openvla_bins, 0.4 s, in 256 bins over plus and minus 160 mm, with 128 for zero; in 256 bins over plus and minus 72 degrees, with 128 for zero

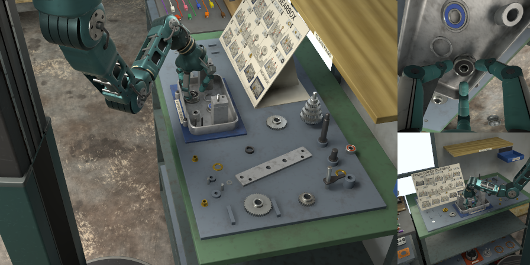R -20 -135 1685, 2 75 67, -98 15 -14, 43, tips 0 -29 152, 26 15 153, -26 15 152. Base. Camera 1941, -1 -75 -66

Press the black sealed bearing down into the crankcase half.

129 128 127 128 128 128 59 128 131 128 125 126 128 131 126 128 128 128 128
